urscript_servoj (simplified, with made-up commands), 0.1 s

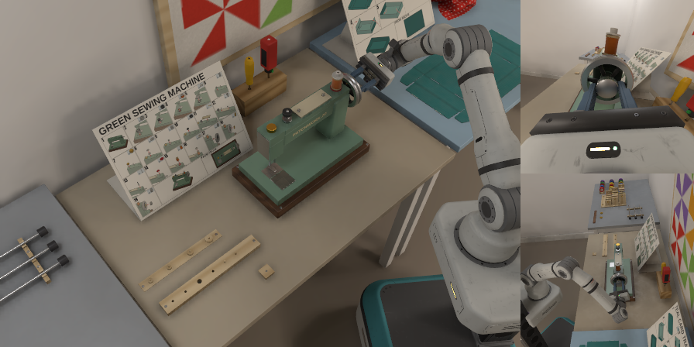R joints 82 56 82 69 109 -154, 326 -495 974, 81 58 0, 57 -79 23, 39. Torso joints 458. Base. Camera 722 653 2079, -6 -61 -79, -100 10 0
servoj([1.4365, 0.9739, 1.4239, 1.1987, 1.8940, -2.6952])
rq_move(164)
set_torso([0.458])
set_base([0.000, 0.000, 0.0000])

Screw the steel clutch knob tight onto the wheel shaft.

servoj([1.4354, 0.9753, 1.4185, 1.2040, 1.8962, -2.1617])
rq_move(255)
set_base([0.000, 0.000, -0.0003])
